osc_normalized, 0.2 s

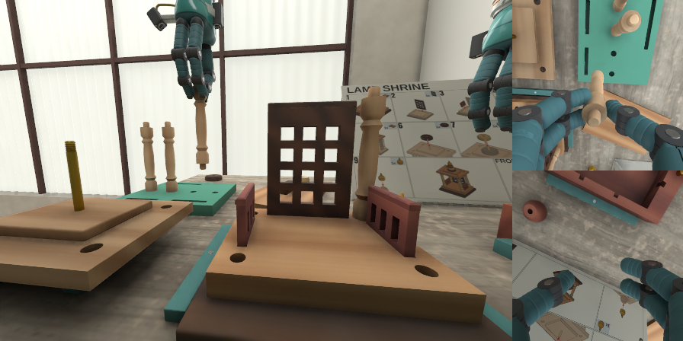R 399 -404 152, 0 0 -100, -22 98 0, 45, tips 0 -32 145, 12 30 146, -12 30 146. L 529 38 211, 0 1 -100, 97 -25 0, 12, tips 0 14 145, 12 -14 146, -12 -15 146. Base. Camera 183 -13 116, 98 -14 -14, -14 -99 0

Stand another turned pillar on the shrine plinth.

[0.000, 0.000, 0.000, 0.000, 0.000, 0.000, 0.28, 0.000, 0.000, 0.000, 0.000, 0.000, 0.000, 0.000, 0.000, 0.000, -0.225, -0.142, 0.011, 0.001, 0.005, 0.004, 1.00, 0.000, 0.000, 0.000, 0.000, 0.000, 0.000, 0.000, 0.000, 0.000, 0.000, 0.000, 0.000]
